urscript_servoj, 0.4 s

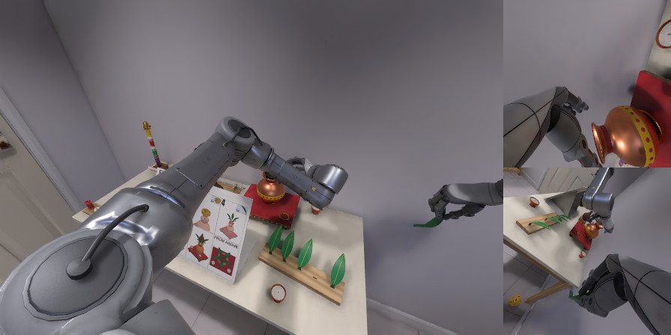R joints 83 38 -73 51 124 -63 -80, 820 -157 949, 25 3 -97, -9 100 1, 0, tips 17 43 134, 25 56 134, 6 59 134, -11 55 132. L joints 82 43 -105 87 39 -101 66, 734 347 929, -19 84 -50, -97 -25 -5, 102, tips 9 8 134, 25 -107 136, 6 -112 135, -12 -111 132. Torso joints 692. Base. Head 38 34. Camera 128 54 1409, 65 51 -56, 62 -79 0
servoj([1.4497, 0.6713, -1.2810, 0.8849, 2.1558, -1.1082, -1.3933]) # right
rq_move(255) # right
set_thumb([0.017, 0.043, 0.134]) # right
set_index([0.025, 0.056, 0.134]) # right
set_middle([0.006, 0.059, 0.134]) # right
set_ring([-0.011, 0.055, 0.132]) # right
servoj([1.4344, 0.7464, -1.8398, 1.5234, 0.6788, -1.7708, 1.1537]) # left
rq_move(5) # left
set_thumb([0.009, 0.008, 0.134]) # left
set_index([0.025, -0.107, 0.136]) # left
set_middle([0.006, -0.112, 0.135]) # left
set_ring([-0.012, -0.111, 0.132]) # left
set_torso([0.692])
set_base([0.000, 0.000, 0.0000])
set_head([0.6666, 0.5897])

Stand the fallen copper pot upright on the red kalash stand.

servoj([1.4497, 0.6743, -1.2819, 0.8909, 2.1558, -1.1059, -1.3907]) # right
set_thumb([0.019, 0.052, 0.131]) # right
set_index([0.023, 0.048, 0.130]) # right
set_middle([0.007, 0.055, 0.133]) # right
servoj([1.4343, 0.8061, -1.8106, 1.6898, 0.6260, -1.7455, 1.1917]) # left
set_index([0.025, -0.111, 0.135]) # left
set_middle([0.006, -0.110, 0.135]) # left
set_ring([-0.012, -0.111, 0.131]) # left
set_base([0.000, 0.000, -0.0001])
